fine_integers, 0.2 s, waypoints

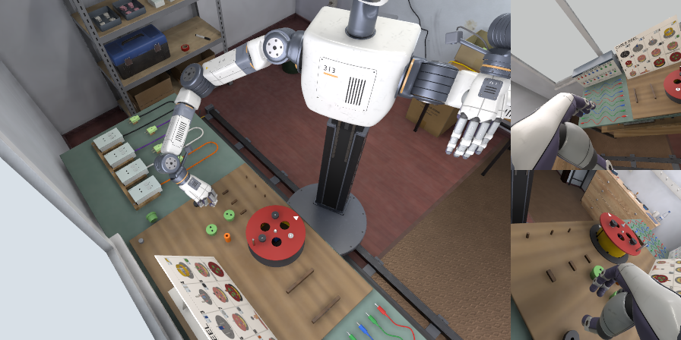R 440 -373 77, 0 0 -100, -3 100 0, 38, tips 15 20 125, 24 73 125, 6 74 125, -10 41 66, -22 39 59. L 250 300 569, 0 0 -100, -100 0 0, 96, tips 15 12 123, 21 -106 124, 4 -106 125, -13 -107 122, -28 -104 102. Base. Camera 908 164 1177, -49 -32 -81, -46 89 -7
44021,-37309,7656,530,-31389,-74,3805,1480,2041,12469,2401,7329,12548,614,7363,12508,-961,4052,6567,-2150,3913,5946,24962,30002,56858,22217,-22208,7,9600,1509,1200,12309,2108,-10567,12423,399,-10621,12529,-1253,-10689,12155,-2813,-10440,10220,0,0,0

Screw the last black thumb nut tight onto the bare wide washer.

44751,-41452,6156,1353,-31392,115,3828,1493,2017,12471,2398,7336,12546,611,7370,12505,-962,4053,6580,-2164,3935,5938,24968,30017,56831,22218,-22210,0,9600,1509,1197,12309,2108,-10566,12423,399,-10620,12529,-1253,-10689,12155,-2813,-10440,10220,-4,-2,-1
